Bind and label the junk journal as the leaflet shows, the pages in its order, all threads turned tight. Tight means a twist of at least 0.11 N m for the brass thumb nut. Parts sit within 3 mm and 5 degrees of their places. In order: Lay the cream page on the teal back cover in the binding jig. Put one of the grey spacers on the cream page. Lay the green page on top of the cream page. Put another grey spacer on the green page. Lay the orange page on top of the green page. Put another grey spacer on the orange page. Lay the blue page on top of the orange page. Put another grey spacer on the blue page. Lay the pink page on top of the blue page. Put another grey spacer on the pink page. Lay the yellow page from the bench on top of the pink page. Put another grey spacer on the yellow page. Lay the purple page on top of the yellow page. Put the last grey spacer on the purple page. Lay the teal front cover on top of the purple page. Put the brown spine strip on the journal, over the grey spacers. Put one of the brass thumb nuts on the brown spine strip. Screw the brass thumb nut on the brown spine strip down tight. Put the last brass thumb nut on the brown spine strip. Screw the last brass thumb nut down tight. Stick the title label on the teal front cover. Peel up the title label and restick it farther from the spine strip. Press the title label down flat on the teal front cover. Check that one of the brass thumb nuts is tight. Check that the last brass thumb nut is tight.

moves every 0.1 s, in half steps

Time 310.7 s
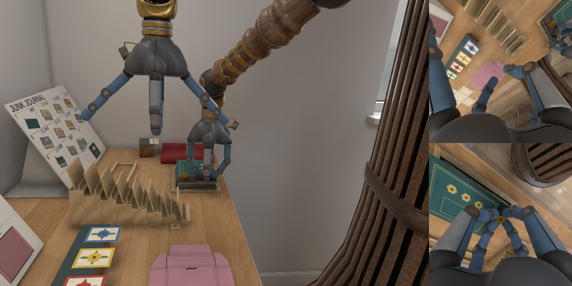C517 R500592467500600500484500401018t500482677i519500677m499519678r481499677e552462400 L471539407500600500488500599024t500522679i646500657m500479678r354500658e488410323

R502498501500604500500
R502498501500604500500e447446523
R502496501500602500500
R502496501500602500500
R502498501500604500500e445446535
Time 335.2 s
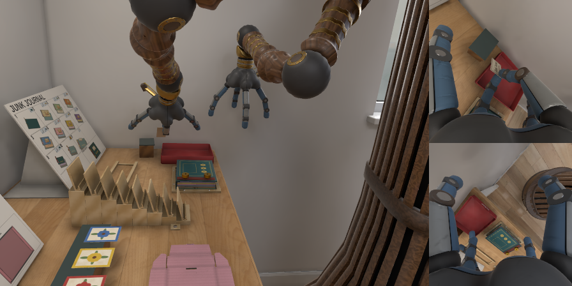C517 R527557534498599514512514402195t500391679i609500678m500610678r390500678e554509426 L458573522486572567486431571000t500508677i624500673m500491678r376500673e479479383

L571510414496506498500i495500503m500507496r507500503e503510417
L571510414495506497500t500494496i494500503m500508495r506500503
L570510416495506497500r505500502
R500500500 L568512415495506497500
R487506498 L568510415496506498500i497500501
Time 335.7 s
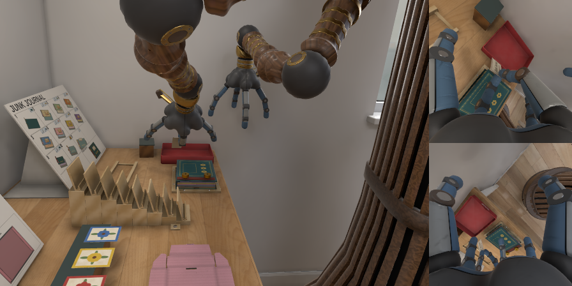C517 R526557534498599514512514402195t500391679i610500678m500610678r390500678e554509426 L476575499489575565489434574000t500507677i618500676m500492677r383500676e483484359

R470512497 L565510421496506498500t500494497e514496431
R443522494 L555514433496506498500r501500501e509492449
R419532492 L540518450496504498500e511498463
R407536490e480494510 L525522472e508504484
R405536489e476494513 L512522490t500495497m501506497e502504501
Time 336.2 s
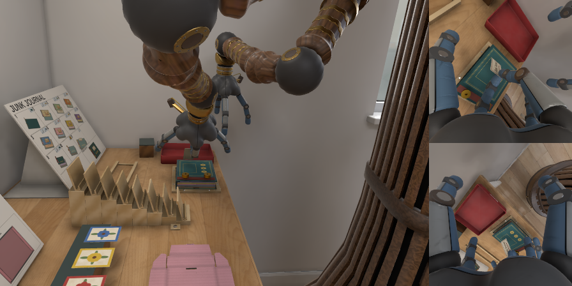C517 R506565532499599514512514402195t500391679i609500678m500610678r391500678e550507427 L487579485491576564491435575000t500507677i616500677m500491677r384500677e488486344

R406538492e472494515 L506512501498502499500t500498499i501500499m501502499r499500499e496500507
R405538489e469492518 L504502502498502499500i506500497m501501500r494500497e496496507
R407536490e467494522 Li509500496m500501499r491500496
R411534490e468494524 Li509500496r491500496
R430536488e477498520 Li506500497r494500497
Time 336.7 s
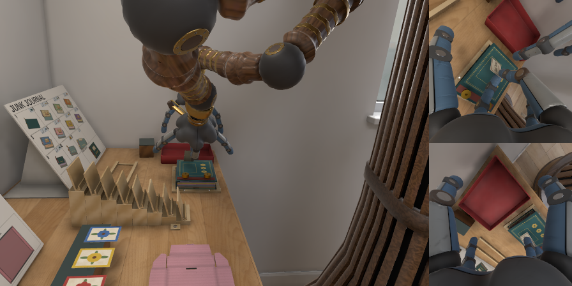C517 R483574529499599514512514402195t500391679i609500678m500610678r391500678e542505433 L487580485492577564491436576000t500507678i624500673m500490678r376500673e488486344

R454536489e489502514 L504500502t500498499i504500498r496500498
R478528491
R496520494 Li502500499r498500499
R504510497 Lr498500498
Lr498500498
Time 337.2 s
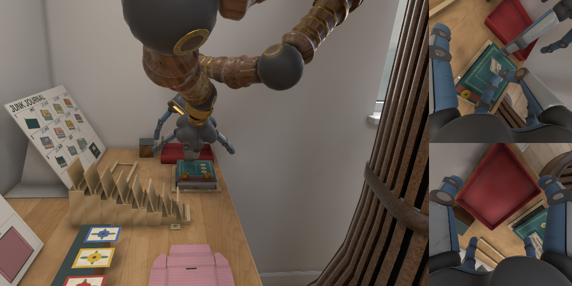C517 R476581526498599514512514402195t500391679i609500678m500610678r391500678e541506434 L487580485492577564491436576000t500507678i628500671m500490678r372500671e488487344

Lr499500499
Lr501500500
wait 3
Lr499500500
R502500501
R501500503 L501500503
R503500504
hold
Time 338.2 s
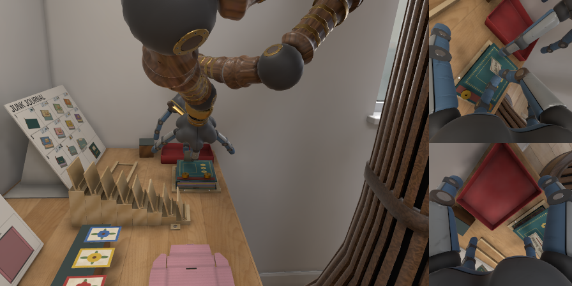C517 R476581527498599514512514402195t500391679i609500678m500610678r391500678e541506434 L487581485492577564491436576000t500507678i628500671m500490678r371500670e488486345

hold
L504498502
L504500502
L502510501503502499500
L503520499
L504526493
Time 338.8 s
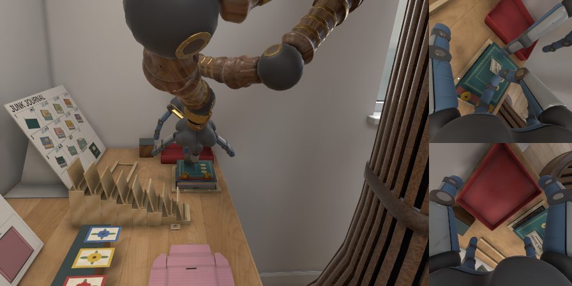C517 R476581527498599514512514402195t500391679i609500678m500610678r391500678e541506434 L487584485493576565491435575000t500507678i628500671m500490678r371500670e488487345

L503526488496500498500
L504526487490500497500
L504524491489502499500
L504518495491502500500
L504512497491500500500e485486522
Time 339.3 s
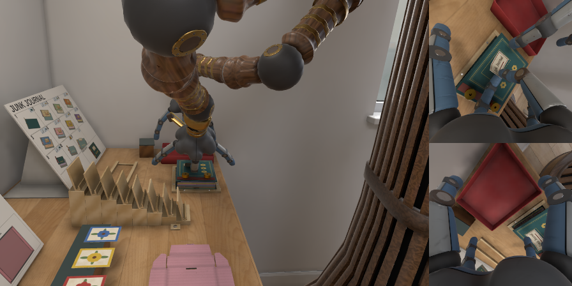C517 R476581527498599514512514402195t500391679i609500678m500610678r391500678e541506434 L487590482495580560491440579000t500507678i628500671m500490678r371500670e487487347

Le488486516
hold
L502500501
hold
hold
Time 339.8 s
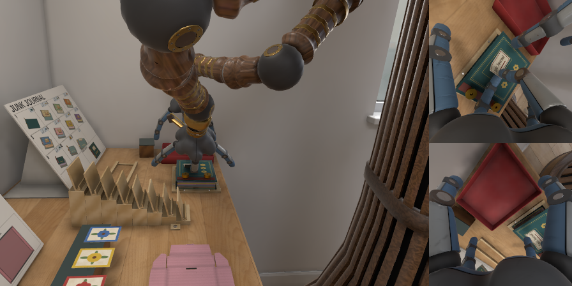C517 R476581527498599514512514402195t500391679i609500678m500610678r391500678e541506434 L487591482495581558491442581000t500507678i628500671m500490678r371500670e486486349

hold
hold
hold
L502498501500502500500
hold
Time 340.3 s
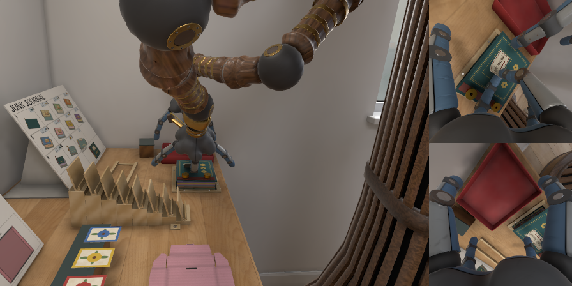C517 R476581527498599514512514402195t500391679i609500678m500610678r391500678e541506434 L487591482495581558492442581000t500507678i628500671m500490678r371500670e486485349

L501498498500504500500
hold
L502500501500502500500
hold
hold
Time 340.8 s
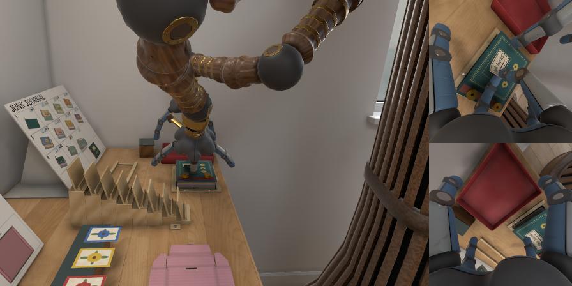C517 R476581527498599514512514402195t500391679i609500678m500610678r391500678e541506434 L487591481496581558493442581000t500507678i628500671m500490678r371500670e485484350

hold
hold
hold
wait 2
L502498501500502500500
hold
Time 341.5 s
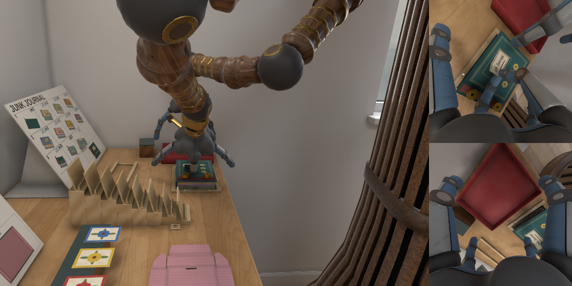C517 R476581527498599514512514402195t500391679i609500678m500610678r391500678e541506434 L487591481496581558493442581000t500507678i628500671m500490678r371500670e484483350

L502498501500502500500
L502500501500504500500
hold
L502498501500504500500
hold
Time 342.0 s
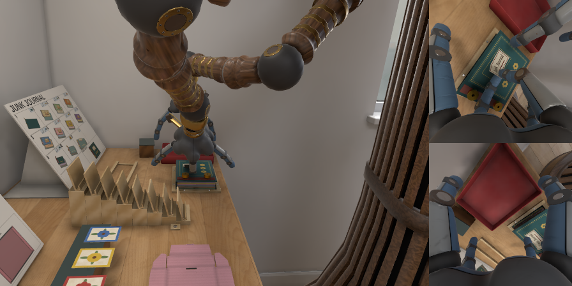C517 R476581527498599514512514402195t500391679i609500678m500610678r391500678e541506434 L487591481498581558496442581000t500507678i628500671m500490678r371500670e483481351

hold
hold
hold
hold
hold
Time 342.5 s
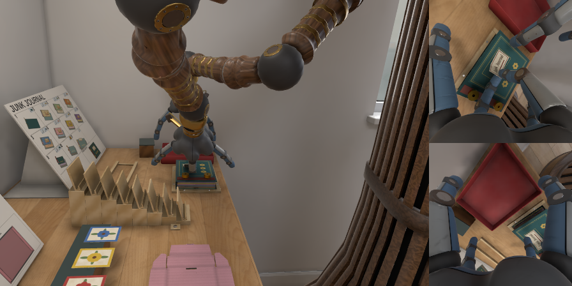C517 R476581527498599514512514402195t500391679i609500678m500610678r391500678e541506434 L487591481499581558496442581000t500507678i628500671m500490678r371500670e483480351

hold
hold
hold
R503504488 L503502499
R506510474
R508514461 L502502501
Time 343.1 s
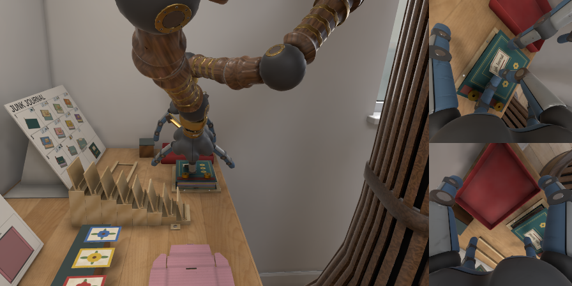C517 R476583524498599514512514402195t500391679i609500678m500610678r391500678e543506432 L487591481499581558496442581000t500507678i628500671m500490678r371500670e483480351

R508516457 L502502501
R506520465
R505524476e514508498
R503524488
R504520497
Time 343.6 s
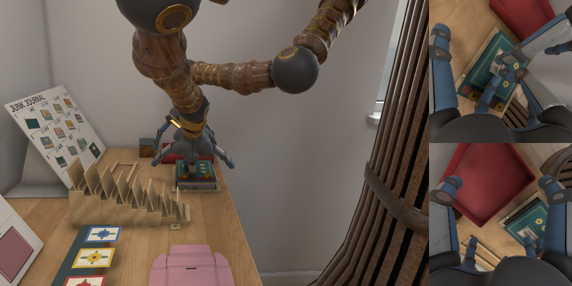C517 R477588516498599514512514402195t500391679i609500678m500610678r391500678e548507429 L487592481499581559496441581000t500507678i628500671m500490678r371500670e483481351

R502516501
R501514503 Lm500503499r501500500
R504512502m499500501 Lm500504498
R504510502 Lt500499499i499500500r501500501
hold
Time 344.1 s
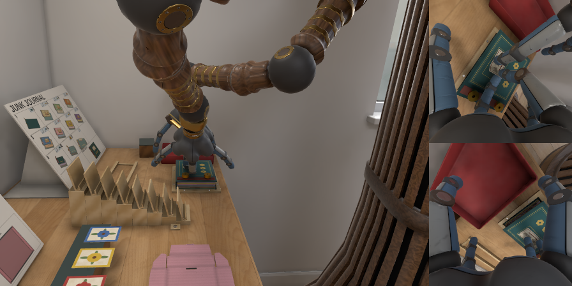C517 R477590516498599511512511401195t500391679i609500678m501610679r391500678e546507430 L487592481499581558496442581000t500507677i628500671m501490678r372500671e483481352

Li500500499
Lr500500499
hold
Rm498499500 Li501500500r499500499
hold
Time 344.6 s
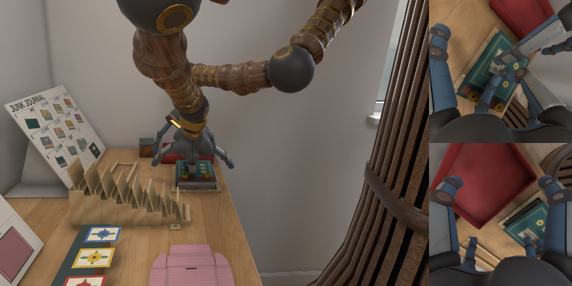C517 R477590516498599510512510401195t500391679i609500678m501610679r391500678e546507430 L487592481499581558496442581000t500507677i628500670m501490678r372500670e483481352

L503498499499502502500
Rm498499501
L502498501500502500500t500498499m499504498
L500498500t500497499i498500501m499505498r502500501
L501498498500504500500t500498499i497500502m499504498r504500502
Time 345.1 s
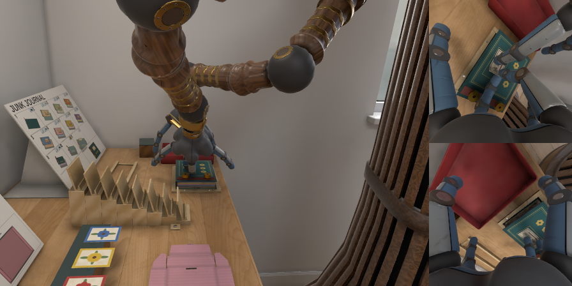C517 R477590516498599510513510401195t500391679i609500678m500610679r391500678e546507430 L487592481499581558497442581000t500507678i628500671m500490678r372500670e482480352

Li498500501m500503498r502500501
L500498500498504499500m500504498
L500498500498504499500
Rm498499500 L500498500500504500500i501500499r499500500
hold
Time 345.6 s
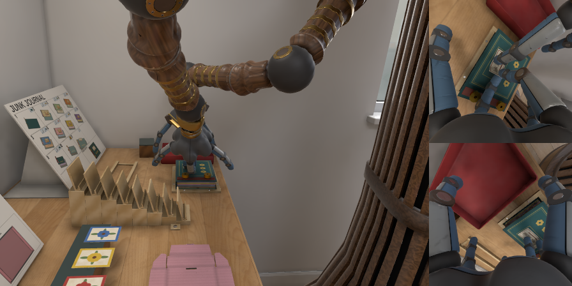C517 R477590516499599510513510401195t500391679i609500678m500610679r391500678e546507430 L487592481502581558501442581000t500508678i626500672m500490678r374500671e480476355

L501498498500502500500i502500499r499500500
hold
hold
Lt500497499i498500501m500506497r502500501
Lt500496498i495500503m501507496r504500502
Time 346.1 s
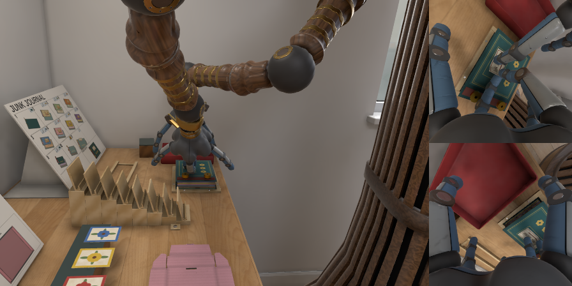C517 R477590516499599510513510401195t500391679i609500678m500610678r391500678e546507430 L487592481502581558501442581000t500508678i628500671m500490679r373500671e480475355

Lt500495497i493500504m501509495r505500503
R503498499m498499501 Lt500494496i492500504m501510494r506500503
R504488502 Li493500503r506500503
R501476516 Lt500495497m500508495r505500502
R499468533m501500500 Lt500498499i499500501m500504498
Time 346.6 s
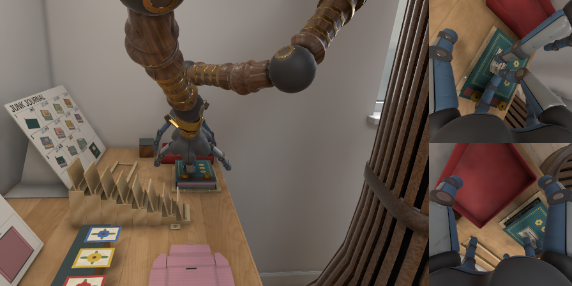C517 R477589516498599512512513402195t500391679i609500678m498609679r391500678e547506429 L486592481502581558501442581000t500507677i618500676m500491678r380500675e480475355

R499468544e475500523 L504496502i504500498m500503499r497500499
R498472546e471502528 L503494504i507500497r493500497
R499480535e475500523 L505490504502498501500t500498499i507500496m500503498r493500496
R498486521e483498516 L506488505504494500500i506500497r495500497
R502492510e490500511 L505484507506492501500
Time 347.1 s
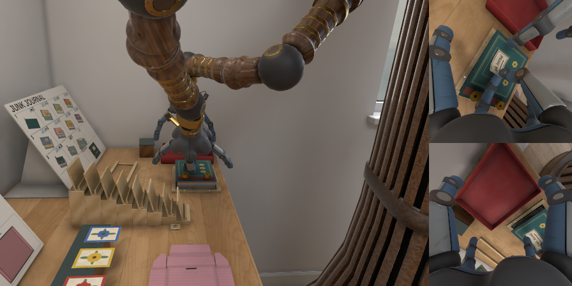C517 R476582526498599514512514402195t500391679i609500678m499609679r391500678e541506434 L487590481501580559499441580000t500507678i625500672m500491678r375500672e481476352

L505480507508494502500
L504478511511496501500i502500499m500504498r498500499
L503474517511498501500
R501500503 L502478514506500501500
L501482507504500500500
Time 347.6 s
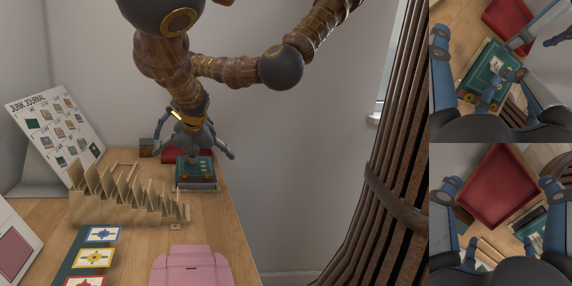C517 R476581527498599514512514402195t500391679i609500678m499609679r391500678e541506434 L487584484499576565497435576000t500507678i628500671m500490678r372500671e484481347

L502482505
L504484502
hold
L502496501
hold
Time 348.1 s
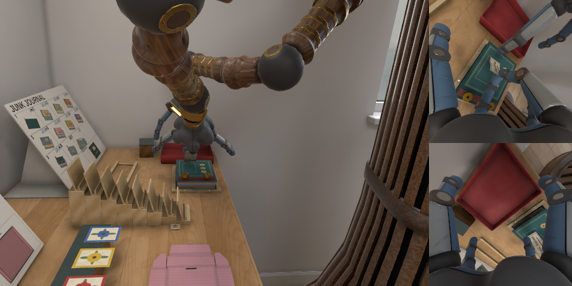C517 R476581527498599514512514402195t500391679i609500678m499609679r391500678e541506434 L487581485499575566497434575000t500508678i628500671m500491678r372500671e484480346

hold
hold
hold
hold
L502508501499502497500
L500514500497502492500
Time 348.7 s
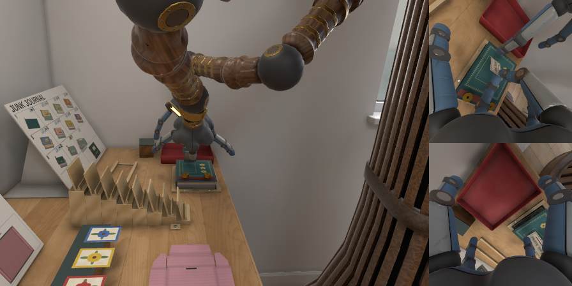C517 R476581527498599514512514402195t500391679i609500678m499609679r391500678e541506434 L487582485500575566497434575000t500508678i628500671m500491678r372500671e483479347

L500520496495502493500e474460536
L501526489491502496500
L503526488490502497500i499500500r501500500
L503526488489500499500
L504520491489500499500r499500500
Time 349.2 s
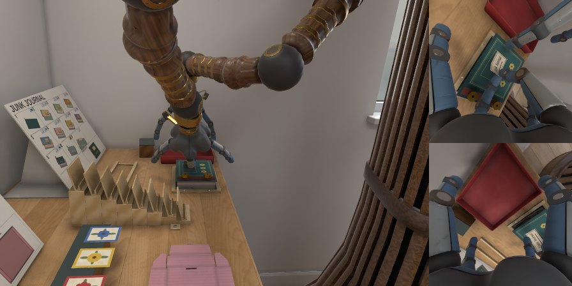C517 R476581527498599514512514402195t500391679i609500678m499609679r391500678e541506434 L486588482504579561495439579000t500508678i627500671m500491678r373500671e479474354

L504514495491500500500i501500500
hold
L504502502498500499500
Lr499500499
hold
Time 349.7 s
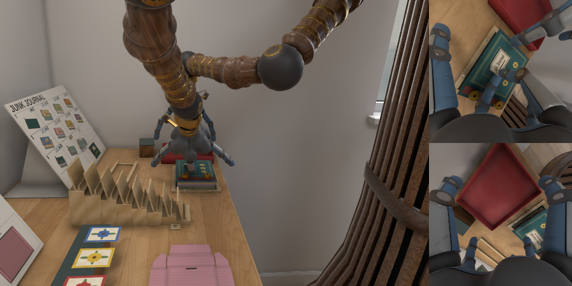C517 R476581527498599514512514402195t500391679i609500678m499609679r391500678e541506434 L487591481504582557495443582000t500508678i628500671m500491678r371500671e478473356

hold
Lr501500500
hold
hold
R503504488 L502500501
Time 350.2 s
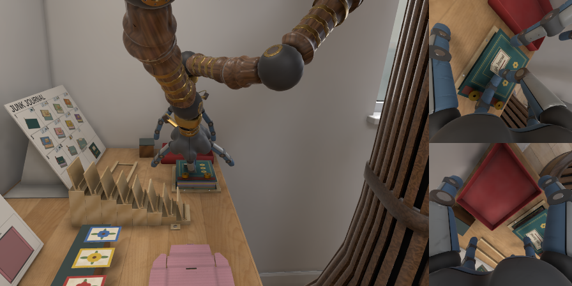C517 R476581527498599514512514402195t500391679i609500678m499609679r391500678e541506434 L487591481504582557495443582000t500508678i628500671m500491678r372500671e478473356

R506510474 L503502499
R508514461 L503504499
R508518457 L503504499
R506522465
R505524476
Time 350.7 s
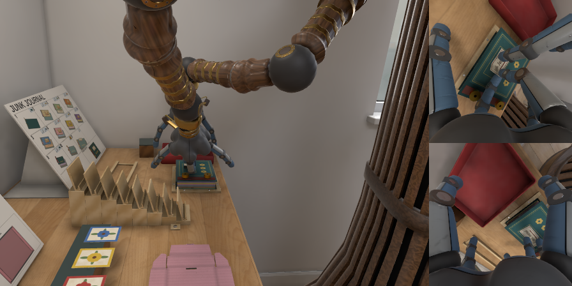C517 R477587517498599514512514402195t500391679i609500678m499609679r391500678e547506429 L487592481504582557495443582000t500508678i628500671m500491678r372500671e479473356

R503522488
R504520497
R504518502e499510511
R503514504m501500500e499510511
R503514504e503508508
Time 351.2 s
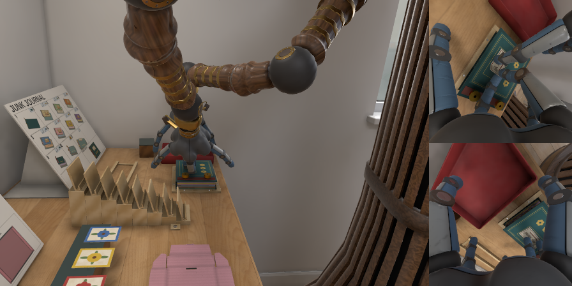C517 R477590516498599512512512401195t500391679i609500678m500610679r391500678e547507430 L487592481504582557495443582000t500507678i628500671m500491678r372500671e479473357

Re507508504
hold
hold
hold
Rm500499500 L502496505t500499500m500502499
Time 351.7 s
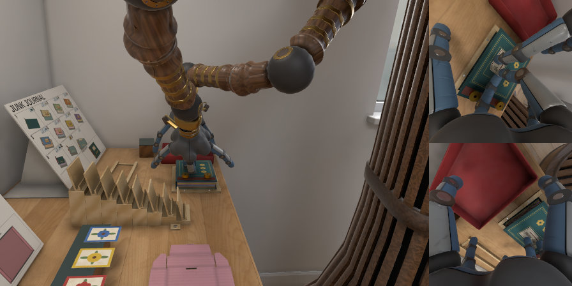C517 R477591516498599510512510401195t500391679i609500678m500610678r391500678e546507430 L487592481504582557495443582000t500508678i628500671m500491678r372500671e479473357

Rm500498501 L503492508t500500499m501500500
L502492510t500501500m500499500
L502494510t500502500m500498500
Lt500503500m499498499
L503496504t500503500m500497500
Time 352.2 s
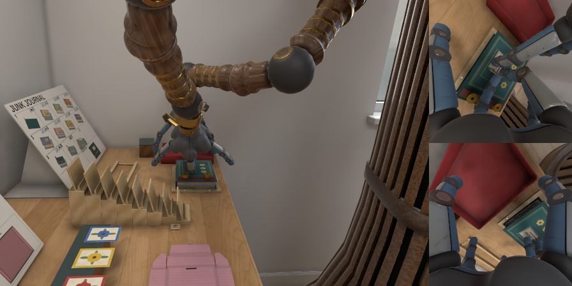C517 R477591516498599510512510401195t500391679i609500678m500610679r391500678e546507430 L487591483504582557495443582003t500510678i628500671m501487679r372500671e478473358

Lt500506501i507500495m499495500r493500495
Li512500491m499495500r488500492
Lt500504501i514500490m499495500r488500492
L503500499i511500492r490500493
L503498495i506500495m499498500r493500495
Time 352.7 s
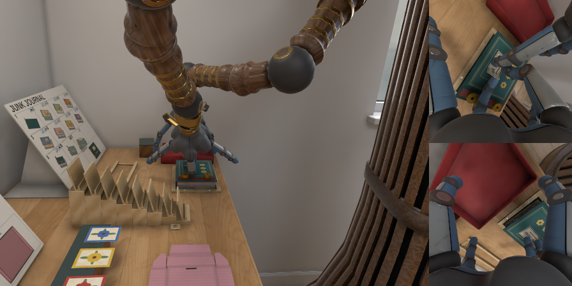C517 R477591516498599510512510401195t500391679i609500678m500610679r391500678e546507430 L487590483504582557495443582016t500516679i644500659m501481679r357500660e478473358

L503496490i502500498
L506494483496500500500i502500498m498501499r498500498
L506490474491500500500t500504500i504500496m498499499
R504506500 L502480463487500498500t500510500m497493498r497500497e481444506
Rm500496502 L497464456486500497500t500514500m497485498e476422508
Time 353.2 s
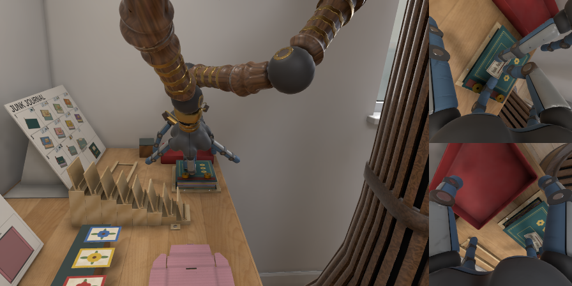C517 R477591515498599510512511401195t500391679i609500678m501615677r391500678e547507430 L487588476505585552494448585028t500523679i643500661m500476679r356500660e477468356

Rm499491504 L486446446483500498500t500516500i503500497m497479497e474396507
R504502502m499491504 L474432439481500497500t500514500m500484500e480392495
R504494502m499490503 L471426437481500497500m501493502e489398481
R503482499m499490503 L472428439481502497500i503500497e494400486
R509480486m499492502 L474436447484502497500e496410494
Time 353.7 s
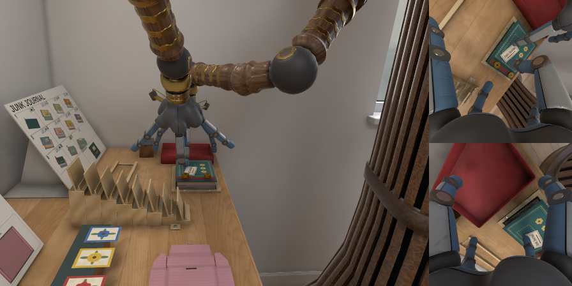C517 R477588515498599513512513402195t500391679i609500678m500605680r391500678e548507429 L479570459506592538493462592061t500539679i641500662m499459679r357500660e473442351

R518488473m500501500 L481448457487502498500e501430494
R522498468m500505498 L490464471490500497500i503500497e502456496
R519504471 L494478484e501478503
R510514485 L498490495i503500497
R504520497 L500498500497502501500i506500494
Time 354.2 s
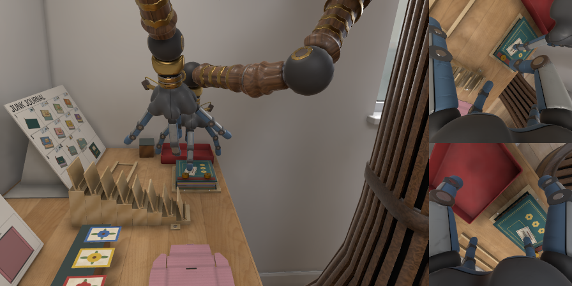C517 R481589508498599514512514402195t500391679i609500678m500609678r391500678e554507423 L477563452507594533493467594060t500540679i639500664m499460679r357500660e474430349

R501514503
R501508503
R502496501m500500501 L502500501
R503486499
R502482510
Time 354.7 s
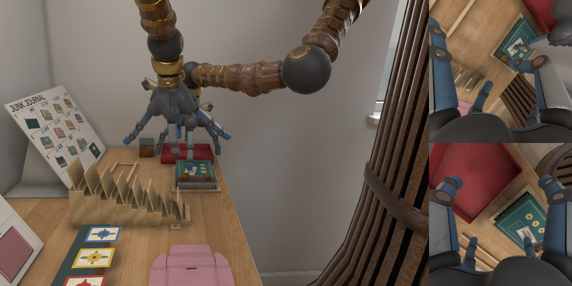C517 R481589508498599513512513402195t500391679i609500678m500610679r391500678e554506423 L476563453507594532494468595060t500540679i640500663m499460679r357500660e474430350

R499486524
R499498530
R499508529
R499516520e492512521
R502518510e497512516
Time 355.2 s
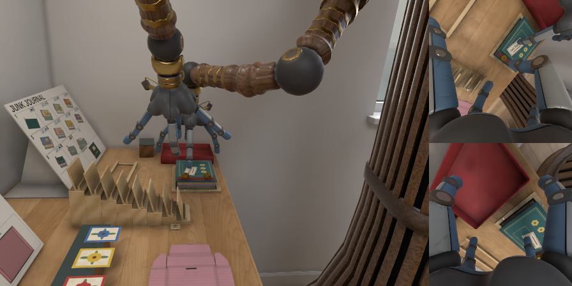C517 R480589514498599514512514402195t500391679i609500678m500610679r391500678e551507427 L476563453507594532494468595060t500540679i640500663m499460679r357500660e474430350

R503512504e497508510
R503508499
R503496499
R503486499m501498500
R500484509
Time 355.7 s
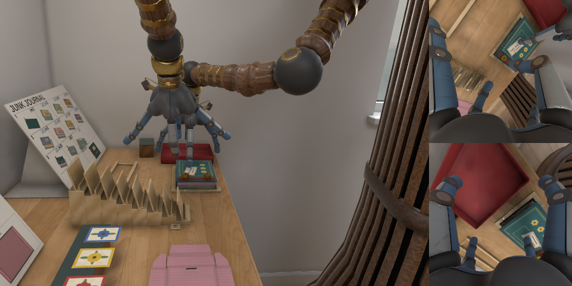C517 R480589514498599513512513402195t500391679i609500678m500610679r391500678e550507427 L476563453507594532494468595060t500540679i640500663m499460679r357500660e474430350

R500488522m501500500
R500496531m500501500
R499506529
R499516520
R500520509
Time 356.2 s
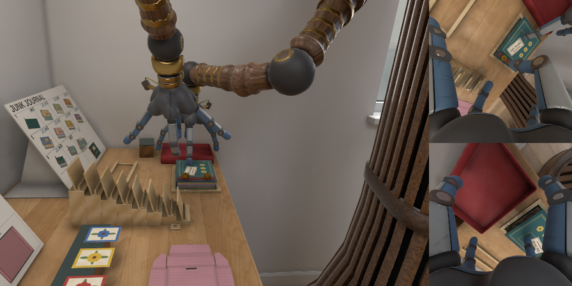C517 R479590521498599514512514402195t500391679i609500678m501611678r391500678e547508431 L476563453507594532494468595060t500540679i640500663m499460679r357500660e474430350

R503512504
hold
hold
hold
R503492499504500500500m499498501e508504497
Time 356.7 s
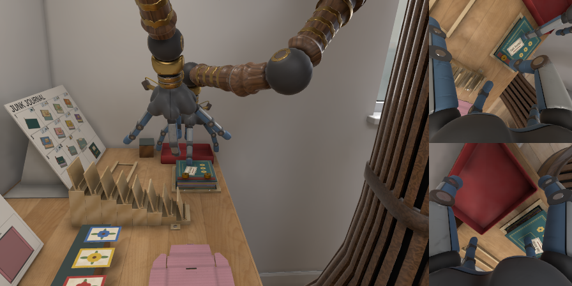C517 R479590521498599511512512401195t500391679i609500678m500610678r391500678e546508432 L477563453507594532494468595060t500540679i640500663m499460679r357500660e474430350

R503476499e507500495
R498450499e498488490
R494430499m500501500e485478490
R488420501e472472493
R484418506e466468497
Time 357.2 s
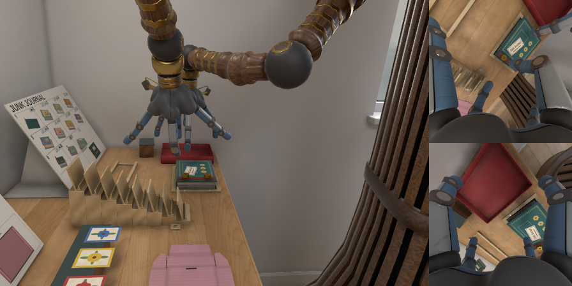C517 R478576520498599514512514402195t500391679i609500678m500610679r391500678e544504429 L477563452507594533494468594060t500540679i640500663m499460679r357500660e474430350

R484426506e469470500
R489442504
R494462504
R496476503
hold
